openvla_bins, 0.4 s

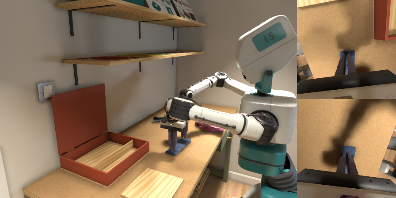R 219 226 1321, -1 97 22, 87 12 -48, 8. L 135 274 1193, 2 96 28, -87 -12 48, 8. Base. Camera 596, -1 -97 -25

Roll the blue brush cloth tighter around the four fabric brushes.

145 121 133 127 130 129 63 138 117 119 128 128 128 63 128 128 128
